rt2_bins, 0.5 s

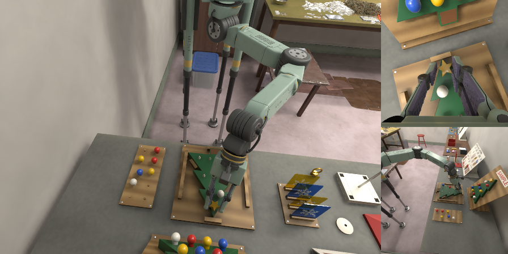R 916 -104 821, 46 -24 -86, -47 -88 0, 29. Camera 1128 -213 1392, -66 7 -74, 6 100 4

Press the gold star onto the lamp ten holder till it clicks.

0 128 128 125 128 128 128 255
